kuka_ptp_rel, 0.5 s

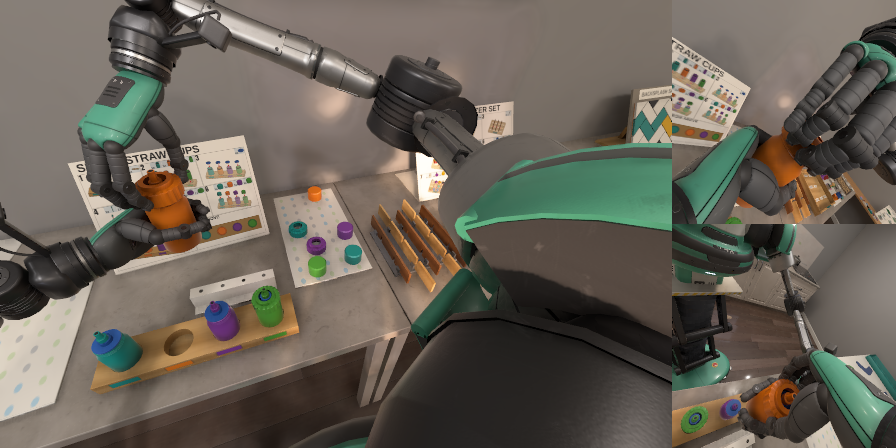R joints 91 39 -72 83 122 -93 -62, 450 -100 397, -1 0 -100, -38 92 0, 51, tips 14 10 124, 21 74 125, 4 77 125, -12 71 121, -27 88 109. L joints 49 25 -57 88 124 -40 17, 439 -131 332, -56 -82 -9, -83 56 2, 11, tips 15 -27 122, 21 -57 123, 4 -49 122, -12 -55 120, -28 -69 109. Torso joints 393. Base. Head -44 42. Camera 67 -58 617, 52 -52 -68, -70 -72 1

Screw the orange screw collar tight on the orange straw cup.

R: PTP_REL {A1 9.53, A2 12.82, A3 -9.51, A4 23.97, A5 -22.97, A6 23.74, A7 63.23}
R: GRIP(35.4)
R: SET_thumb({thumb_x 0.4, thumb_y 1.0, thumb_z 0.0})
R: SET_index({index_x -0.1, index_y -1.0, index_z -0.2})
L: PTP_REL {A1 0.55, A2 1.75, A3 -1.20, A4 3.19, A5 -1.70, A6 4.82, A7 3.28}
L: GRIP(0.0)
L: SET_thumb({thumb_x -0.9, thumb_y 0.7, thumb_z 0.4})
L: SET_index({index_x 0.4, index_y -1.0, index_z 0.3})
SET_torso({t1 -6.3})
